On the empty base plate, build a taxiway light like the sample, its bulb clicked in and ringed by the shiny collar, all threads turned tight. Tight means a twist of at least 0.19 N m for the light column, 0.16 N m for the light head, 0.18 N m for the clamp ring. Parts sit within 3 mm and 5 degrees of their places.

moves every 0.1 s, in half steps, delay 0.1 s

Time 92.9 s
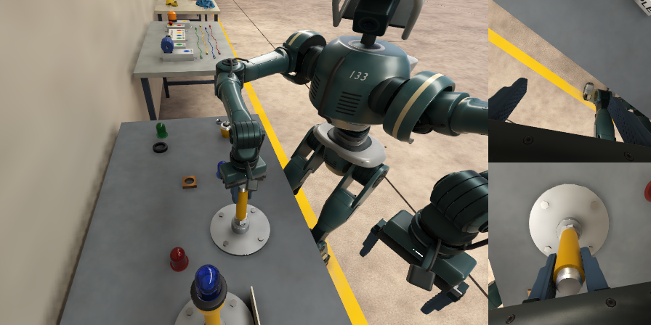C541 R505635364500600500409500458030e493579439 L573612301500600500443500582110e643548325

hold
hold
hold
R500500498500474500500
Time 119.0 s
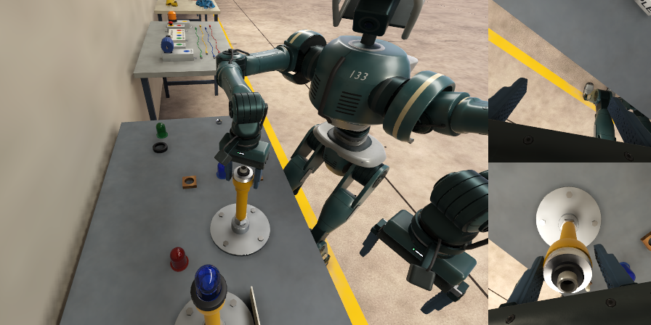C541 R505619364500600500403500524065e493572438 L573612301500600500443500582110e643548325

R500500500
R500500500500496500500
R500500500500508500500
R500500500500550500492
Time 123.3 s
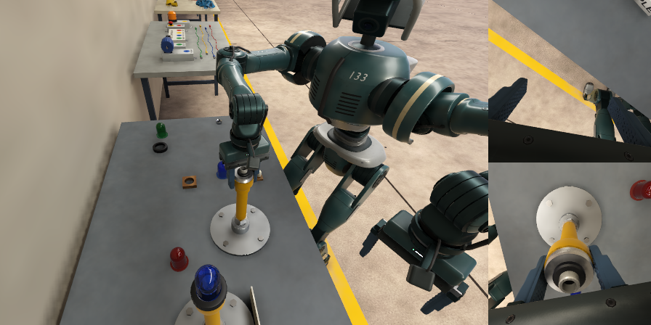C541 R505619364500600499409500459056e493570439 L573612301500600500443500582110e643548325

hold
R500502500502476500500
R500502500502432500500
R500500500500402498500
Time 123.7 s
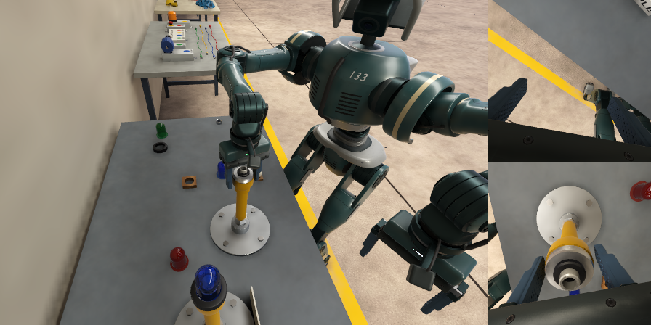C541 R505619364500600500412500453065e494570439 L573612301500600500443500582110e643548325

R500500500500392498500
R500500500500390500500
R502500500500390500500
R502500500500390500500
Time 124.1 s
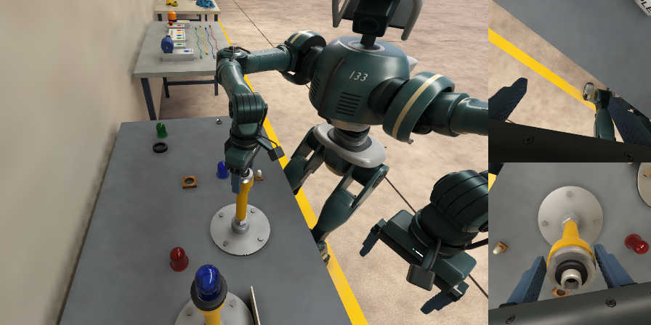C541 R505619364500600500469500405065e493571439 L573612301500600500443500582110e643548325

R500500500500390500500
R498500500502388498500
R500500500502388498500
R500500498500414500482
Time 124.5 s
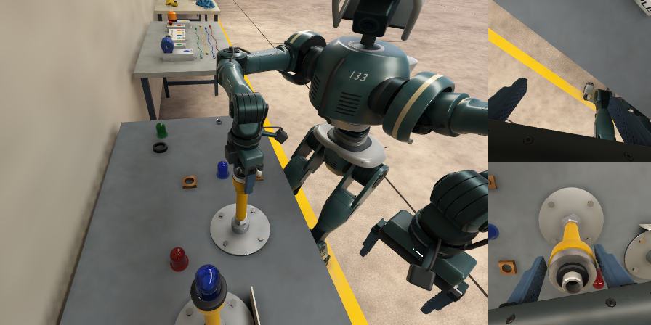C541 R505619364500600500549500413065e494571439 L573612301500600500443500582110e643548325

R500500500498458500500
R500500500
hold
hold
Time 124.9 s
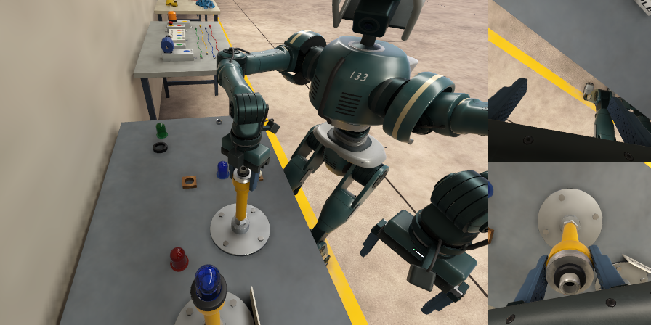C541 R506619364500600499579499438053e494571439 L573612301500600500443500582110e643548325

R498500502500502500492
R498500502500526500500
R498500502500570500500
R498500502500604502500
R496500502500614502500
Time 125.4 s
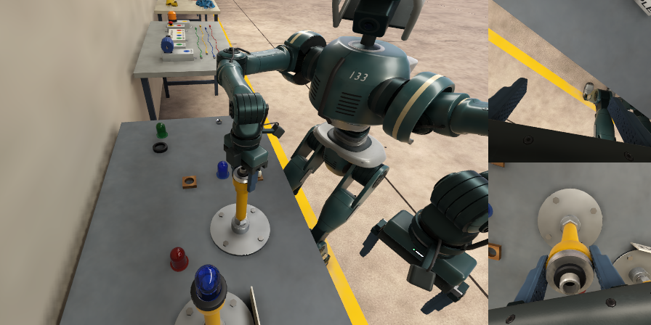C541 R506619364500600500546499411053e494571438 L573612301500600500443500582110e643548325

R496500504500616502500
R496500504500616502500e498502502
R496500504500616502500
R496500506500616502500
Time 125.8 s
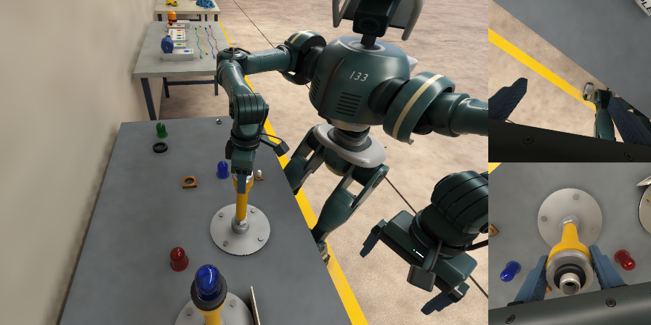C541 R506619364500600499465500406053e494571438 L573612301500600500443500582110e643548325

R496500506500604502500
R496500506500580502500
R498500506502562500500
R500500504500548500500
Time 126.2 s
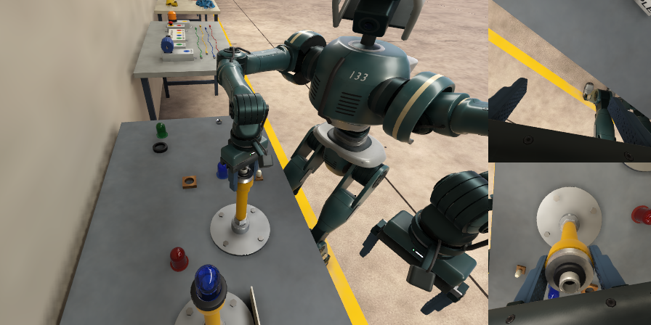C541 R505619364500600500422500437054e494571438 L573612301500600500443500582110e643548325

R500500504500534500504
R500500504500530500492
R500500502500524500500
R500500502500516500500
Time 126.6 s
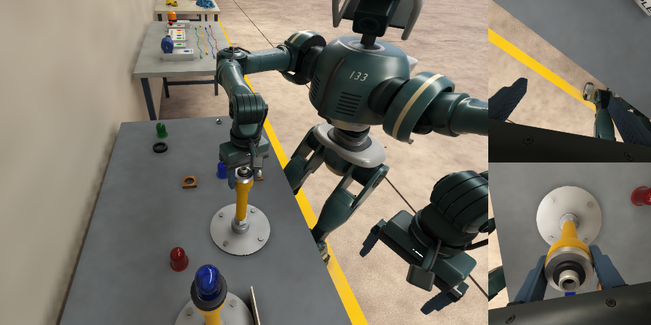C541 R505619364500600500412500453054e494571439 L573612301500600500443500582110e643548325

R500500502500514500500
hold
hold
R502500500500508500511
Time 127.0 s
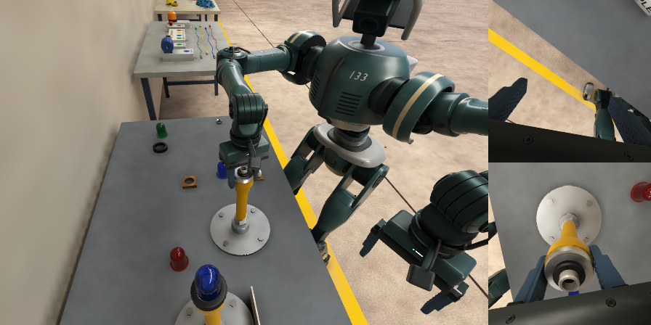C541 R505619364500600500410500456054e494571439 L573612301500600500443500582110e643548325

hold
hold
hold
R498496500
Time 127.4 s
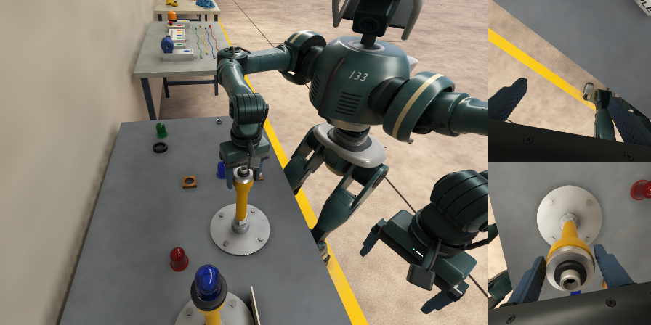C541 R505619364500600500409500459065e494571438 L573612301500600500443500582110e643548325

R498478500500500500500
R500458500500498500500
R502440500500494500500
R498430502500490500474
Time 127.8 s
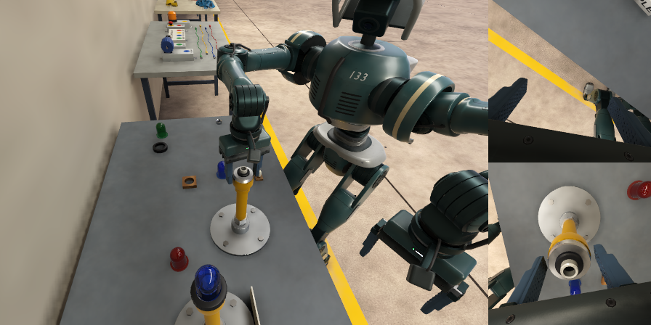C541 R505613364500600500409500458065e494568438 L573612301500600500443500582110e643548325

R492442510500488500500
R482464524500486500500
R468492548500480500500
R457514574500474500500
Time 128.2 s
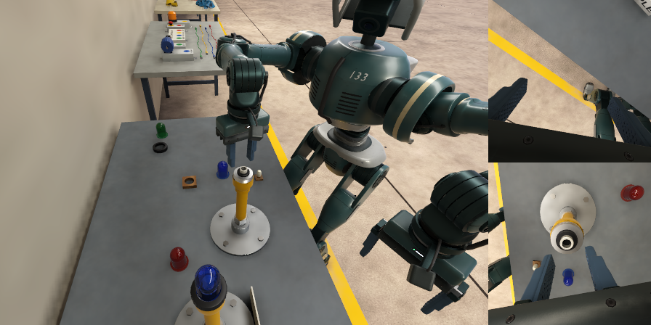C541 R502603370500600500415500447039e492563443 L573612301500600500443500582110e643548325

R459542598500468498500
R469564612502464498500
R491582612502462500500
R513590606500462500500
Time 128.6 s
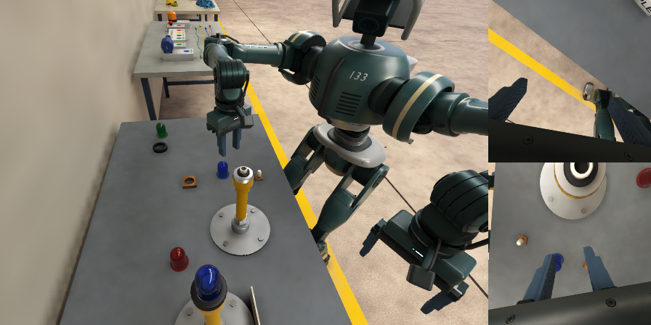C541 R495615392500600500432499427039e480570465 L573612301500600500443500582110e643548325

R535594596500462498500
R553596587502462498500
R569598575502462500500
R579596563500462500500
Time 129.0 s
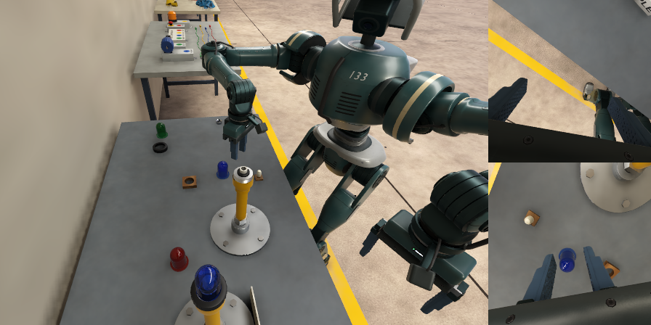C541 R504633409500600500452500412039e477579479 L573612301500600500443500582110e643548325

R580588549500468500500
R572580537500476498500
R554564523502486498500
R532546510
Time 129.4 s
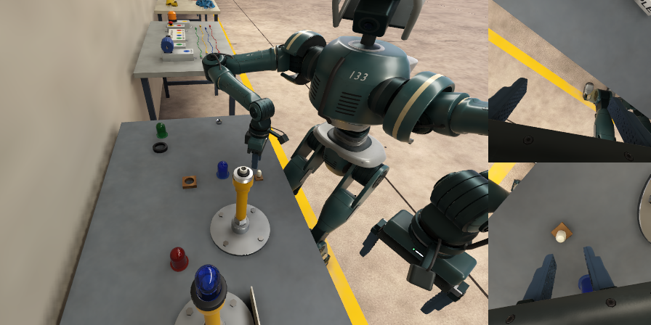C541 R520652419500600500472500404039e478589482 L573612301500600500443500582110e643548325

R514524502500498500500
hold
hold
hold
hold
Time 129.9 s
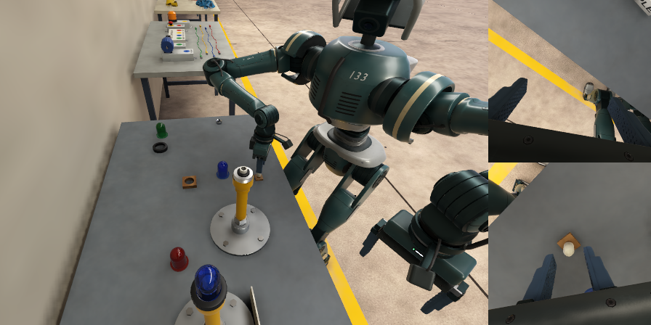C541 R522656420500600500473500404039e478593480 L573612301500600500443500582110e643548325

hold
R498502500
hold
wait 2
R500512500
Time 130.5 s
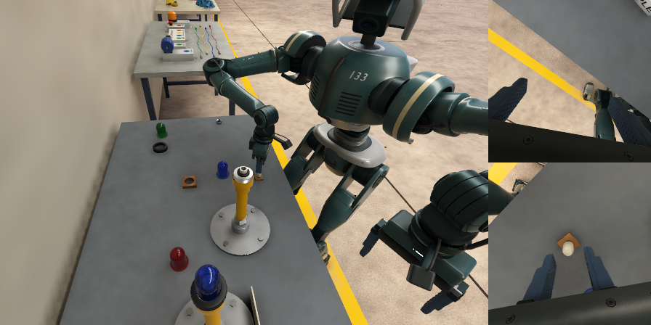C541 R522657420500600500473500404039e478593481 L573612301500600500443500582110e643548325

R500528500
R500540502
R500542504
R500536504
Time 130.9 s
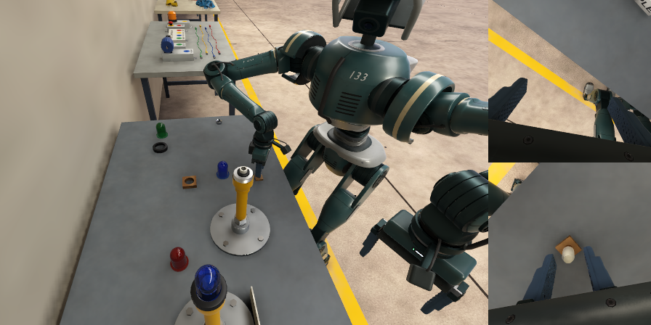C541 R522664420500600500473500404039e479597481 L573612301500600500443500582110e643548325

R500524502
R498512500
hold
R500500500
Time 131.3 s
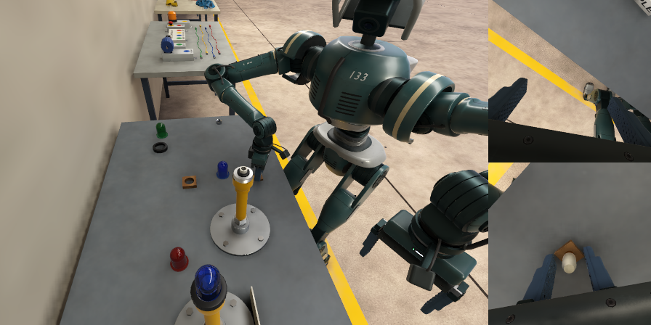C541 R522667420500600500473500404039e480599481 L573612301500600500443500582110e643548325

R500500500500500500471
hold
hold
hold
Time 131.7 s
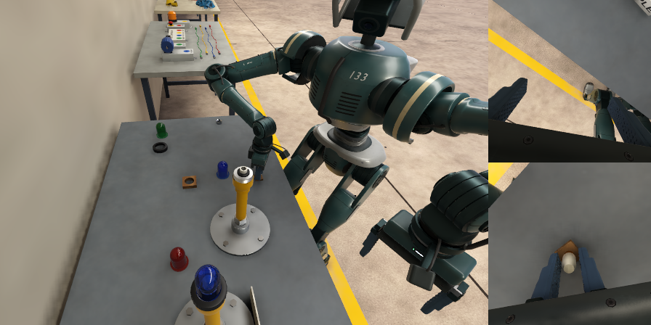C541 R522667420500600500473500404021e480599481 L573612301500600500443500582110e643548325

hold
hold
R500498500500500500493
R500488500
R500478500
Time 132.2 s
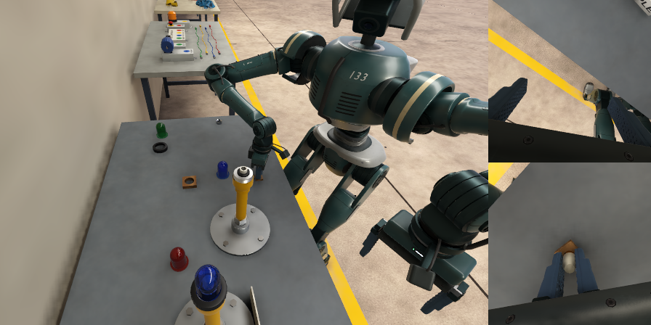C541 R522666420500600500473500404016e480599481 L573612301500600500443500582110e643548325

R500474500
R500476500
R500486500
hold
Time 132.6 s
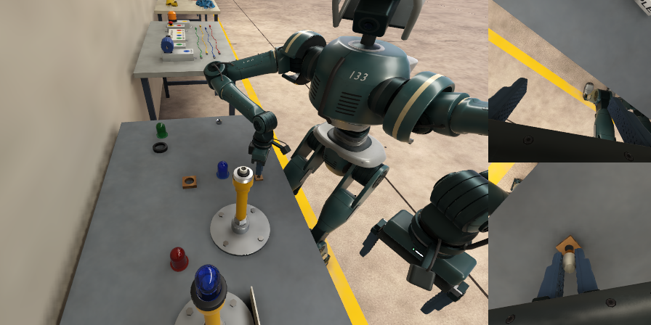C541 R522662420500600500473500404016e479597481 L573612301500600500443500582110e643548325

R500500500
hold
R500496500
R500482500
R500460498500502500500e494474498
R498432494500506500500e492458494
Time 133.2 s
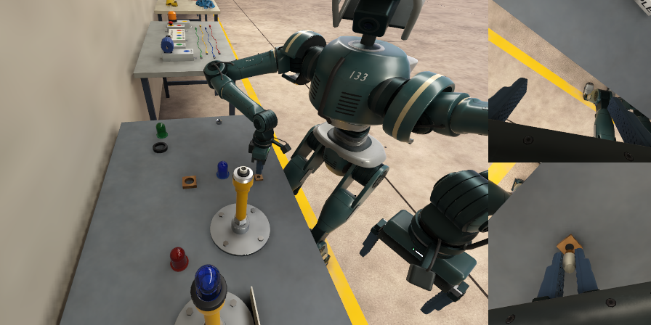C541 R522660420500600500473500404016e479596481 L573612301500600500443500582110e643548325

R496406488500508500500
R494388478500510500500
R490376468500514500500
R486376456502516500500
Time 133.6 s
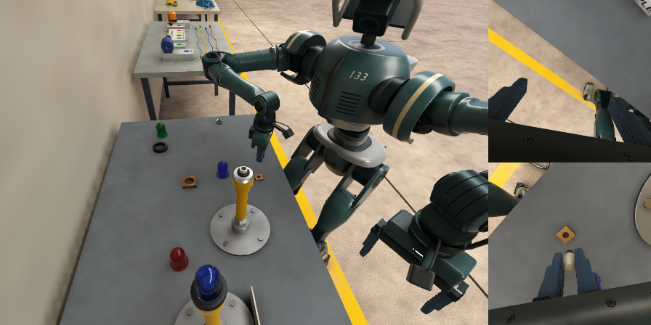C541 R521641418500600499468499405016e477586479 L573612301500600500443500582110e643548325

R483380442502516500500
R479390428500516500500
R475400416500516500500e521426442
R471414404500516500500e531422434
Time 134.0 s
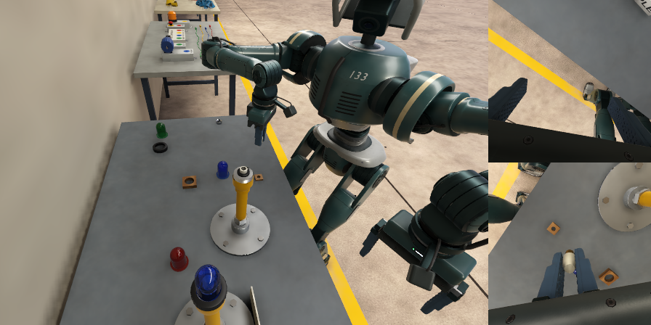C541 R518615406500600500457500410016e479572469 L573612301500600500443500582110e643548325

R469426394498516502500e539438426
R467442386498514502500
R465458384498514500500
R467482396500512502500
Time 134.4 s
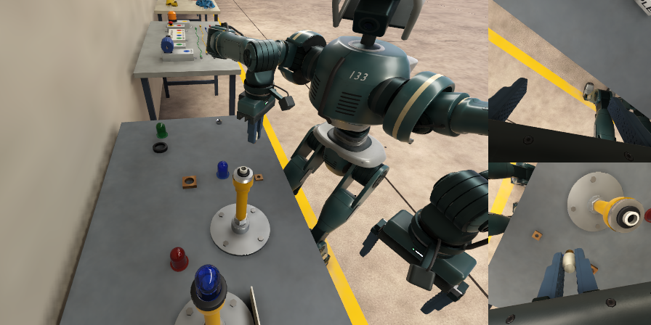C541 R511599384500600500447501415016e487559453 L573612301500600500443500582110e643548325

R473502416498508502500
R483520444498504502500
R488528470
R494522488
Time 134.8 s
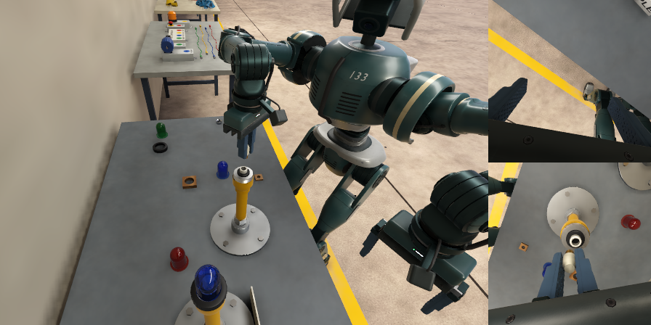C541 R506597366501600500441501419016e496558439 L573612301500600500443500582110e643548325

hold
hold
hold
hold
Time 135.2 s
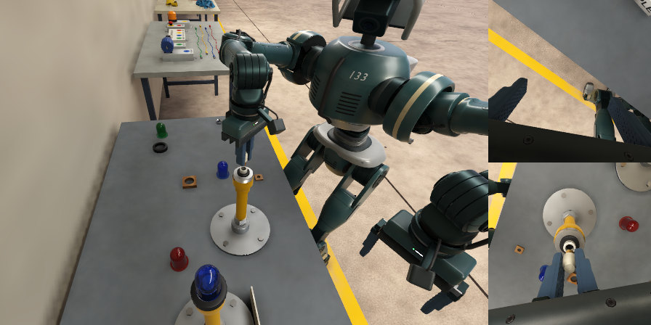C541 R505600364500600500441500419016e497559438 L573612301500600500443500582110e643548325

hold
R500512500
R502524498
R502526498
R500522500
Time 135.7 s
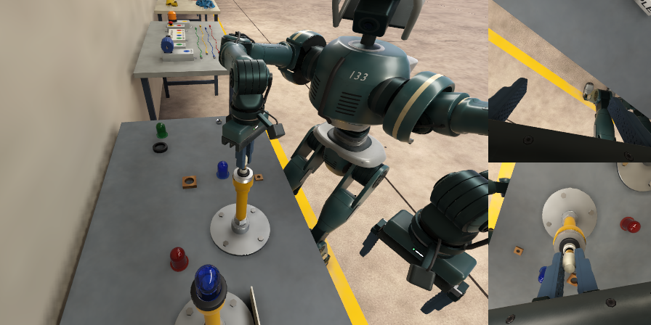C541 R506603364500600500441500419016e496561438 L573612301500600500443500582110e643548325

R500520500
R500518500
R500526500
R500534500
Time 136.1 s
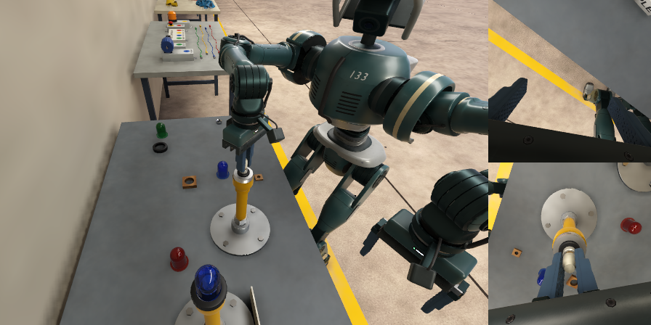C541 R506605364499600499441499419016e496562438 L573612301500600500443500582110e643548325

hold
hold
R500520500
R500510500
R500502500
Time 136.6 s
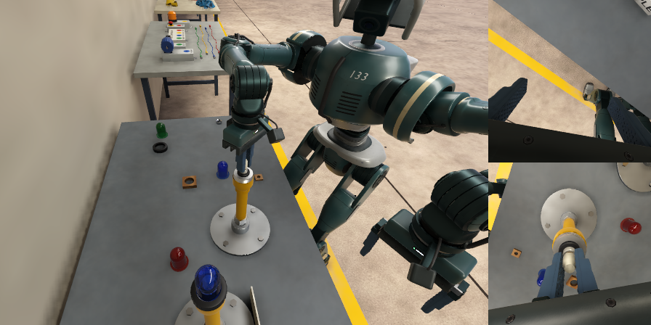C541 R506605364500600499441499419016e496562438 L573612301500600500443500582110e643548325

R500498500
hold
hold
R500496500500500500514
hold
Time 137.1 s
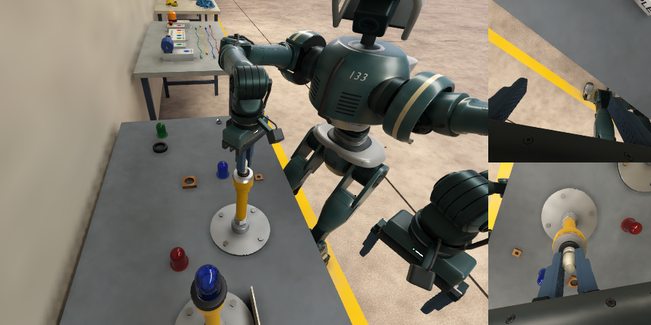C541 R506605364500600500441500419016e496562438 L573612301500600500443500582110e643548325

hold
hold
R500498500502500500521
R500482500
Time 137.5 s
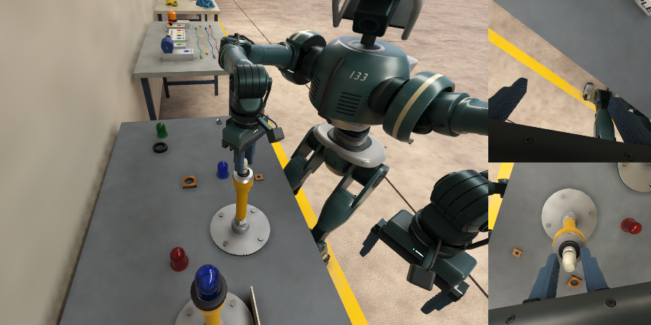C541 R506604364500600500441500419034e496562438 L573612301500600500443500582110e643548325

R500466502
R498458504
R494458512
R484466536
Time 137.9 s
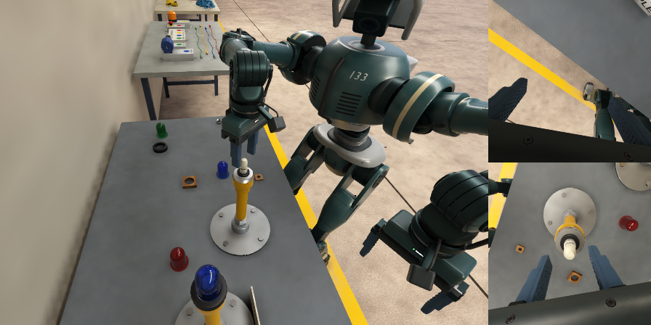C541 R505597364500600500441500419051e497559437 L573612301500600500443500582110e643548325

R473480564
R461494594e445480593
R457508614
R457520624
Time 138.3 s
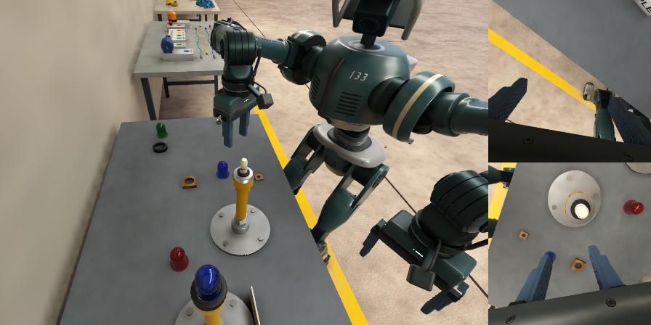C541 R499594380500600500441500419051e490555450 L573612301500600500443500582110e643548325

R459532626
R463540626
R467546626
R469550624
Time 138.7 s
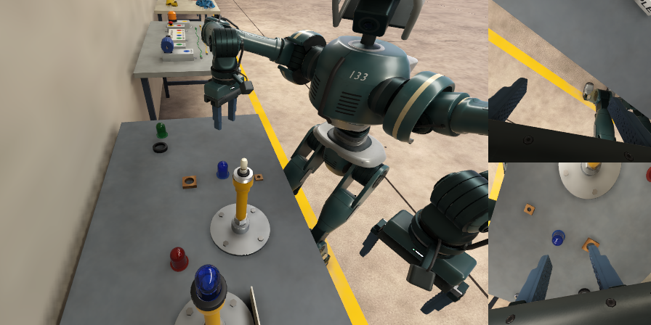C541 R491601407499600499441499419051e480559477 L573612301500600500443500582110e643548325

R471554624
R475560622
R479562620
R483566618
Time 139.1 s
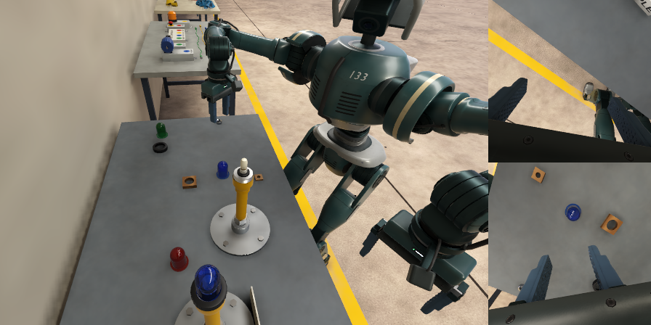C541 R485613433500600499441499419051e480567505 L573612301500600500443500582110e643548325

R485568618
R487570616
R489572614500500498500
R491574614
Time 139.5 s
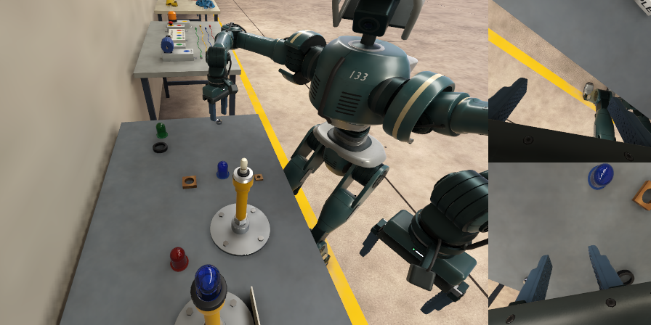C541 R482628458500600500441499419051e490575530 L573612301500600500443500582110e643548325

R493574612
R495574612502500500500
R493576612
R493576614
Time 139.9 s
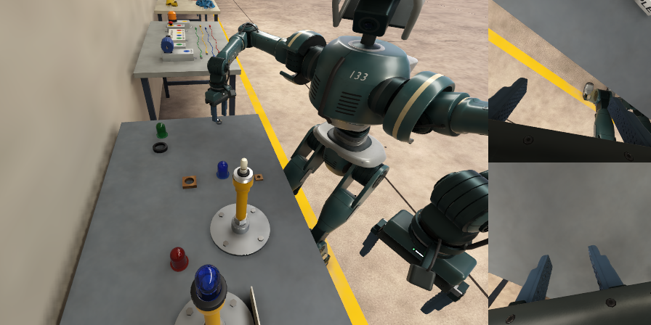C541 R480644483500600500441500419051e508578549 L573612301500600500443500582110e643548325

R493572612e570492541
R491562604e560494531
R491552592
R493538572
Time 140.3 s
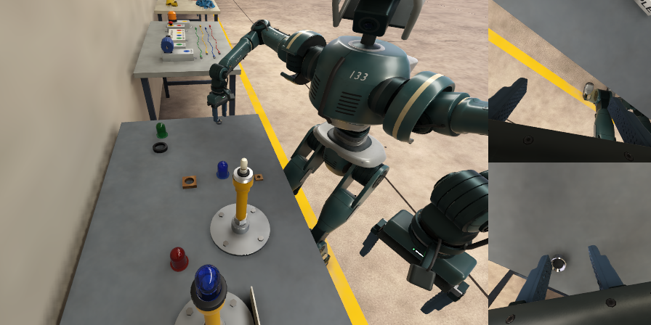C541 R478659506500600500441500419051e524577558 L573612301500600500443500582110e643548325

R494524548
R496510524
hold
R500500500
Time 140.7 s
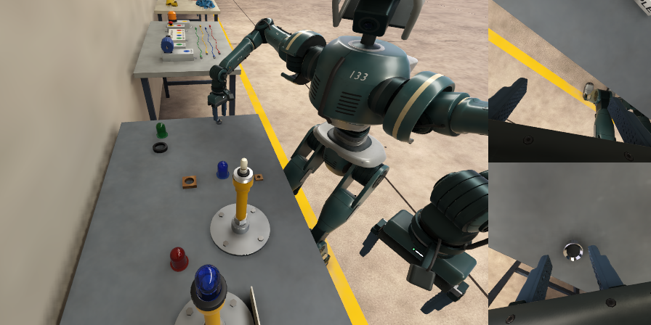C541 R477663515500600500441500419051e528575560 L573612301500600500443500582110e643548325

hold
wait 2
R496516496
R494532494
R494534496
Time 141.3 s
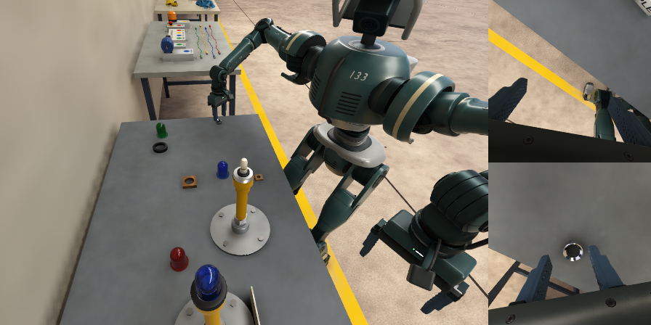C541 R477665514500600500441500419051e527575559 L573612301500600500443500582110e643548325

R496526498
R498514498500498500500
hold
hold
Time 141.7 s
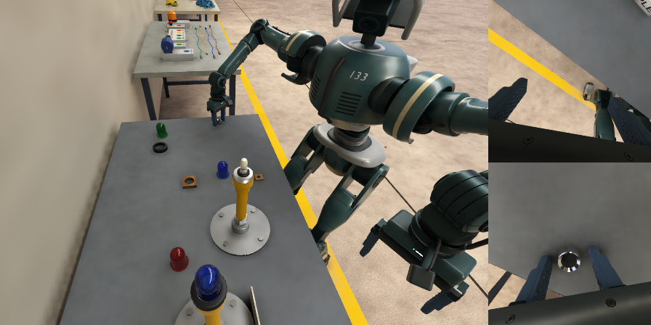C541 R476670514500600500442500419051e523576558 L573612301500600500443500582110e643548325

R500500500500500500472
hold
hold
hold
